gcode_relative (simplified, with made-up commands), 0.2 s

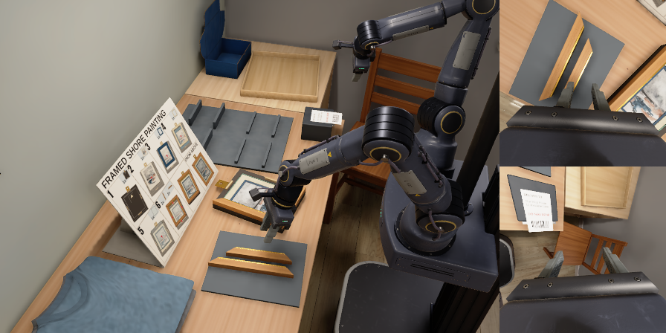R 355 -395 277, 15 -57 -81, 21 -78 58, 76. L 477 272 85, 27 15 -95, 50 -87 1, 34. Base. Camera 256 1134 1080, 23 -73 -65, -95 -31 1

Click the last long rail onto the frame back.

T1 G91 G1 X0.0 Y0.3 Z0.1
T2 G91 G1 X3.6 Y38.1 Z-12.7 A0.5 B0.0 C-11.5 S34.4
